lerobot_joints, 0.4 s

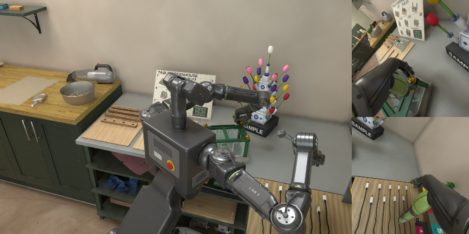R joints 91 104 -62 127 -88 79 -156, 333 -419 254, 0 0 -100, 100 0 0, 96, tips 15 -12 123, 21 106 124, 4 106 125, -13 107 122, -28 104 102. L joints 103 -9 -110 47 95 -115 148, 540 34 167, 1 0 -100, 15 -99 0, 29, tips 15 -25 125, 24 -68 125, 6 -69 126, -10 -40 66, -22 -39 59. Torso joints 366. Base. Camera -652 -739 1065, 57 63 -53, 74 -67 -1
{"right_j1.pos": 90.9, "right_j2.pos": 104.4, "right_j3.pos": -62.4, "right_j4.pos": 126.8, "right_j5.pos": -87.8, "right_j6.pos": 79.0, "right_j7.pos": -155.8, "right_grip.pos": 100, "right_thumb_x.pos": 15.0, "right_thumb_y.pos": -12.1, "right_thumb_z.pos": 123.1, "right_index_x.pos": 21.1, "right_index_y.pos": 105.7, "right_index_z.pos": 124.2, "right_middle_x.pos": 4.0, "right_middle_y.pos": 106.3, "right_middle_z.pos": 125.3, "right_ring_x.pos": -12.5, "right_ring_y.pos": 106.7, "right_ring_z.pos": 121.6, "right_little_x.pos": -28.1, "right_little_y.pos": 104.4, "right_little_z.pos": 102.2, "left_j1.pos": 103.0, "left_j2.pos": -9.0, "left_j3.pos": -109.7, "left_j4.pos": 46.6, "left_j5.pos": 95.2, "left_j6.pos": -115.4, "left_j7.pos": 147.5, "left_grip.pos": 30, "left_thumb_x.pos": 15.0, "left_thumb_y.pos": -24.8, "left_thumb_z.pos": 124.8, "left_index_x.pos": 24.0, "left_index_y.pos": -68.3, "left_index_z.pos": 125.3, "left_middle_x.pos": 5.8, "left_middle_y.pos": -68.5, "left_middle_z.pos": 125.7, "left_ring_x.pos": -9.9, "left_ring_y.pos": -40.1, "left_ring_z.pos": 66.0, "left_little_x.pos": -21.5, "left_little_y.pos": -38.7, "left_little_z.pos": 59.4, "t1.pos": 366.4, "forward.pos": 0.0, "left.pos": 0.0, "turn_left.pos": 0.0}

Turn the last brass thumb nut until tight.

{"right_j1.pos": 90.9, "right_j2.pos": 104.4, "right_j3.pos": -62.4, "right_j4.pos": 126.7, "right_j5.pos": -87.8, "right_j6.pos": 78.9, "right_j7.pos": -155.9, "right_grip.pos": 100, "right_thumb_x.pos": 14.9, "right_thumb_y.pos": -12.0, "right_thumb_z.pos": 123.1, "right_index_x.pos": 21.1, "right_index_y.pos": 105.6, "right_index_z.pos": 124.3, "right_middle_x.pos": 3.9, "right_middle_y.pos": 106.3, "right_middle_z.pos": 125.3, "right_ring_x.pos": -12.6, "right_ring_y.pos": 106.7, "right_ring_z.pos": 121.6, "right_little_x.pos": -28.2, "right_little_y.pos": 104.3, "right_little_z.pos": 102.2, "left_j1.pos": 103.1, "left_j2.pos": -8.6, "left_j3.pos": -109.6, "left_j4.pos": 47.8, "left_j5.pos": 94.7, "left_j6.pos": -115.0, "left_j7.pos": 147.0, "left_grip.pos": 18, "left_thumb_x.pos": 15.0, "left_thumb_y.pos": -31.8, "left_thumb_z.pos": 124.8, "left_index_x.pos": 24.0, "left_index_y.pos": -63.3, "left_index_z.pos": 125.3, "left_middle_x.pos": 5.8, "left_middle_y.pos": -62.5, "left_middle_z.pos": 125.7, "left_ring_x.pos": -9.9, "left_ring_y.pos": -40.2, "left_ring_z.pos": 66.2, "left_little_x.pos": -21.1, "left_little_y.pos": -38.9, "left_little_z.pos": 58.9, "t1.pos": 366.4, "forward.pos": 0.0, "left.pos": 0.0, "turn_left.pos": 0.0}
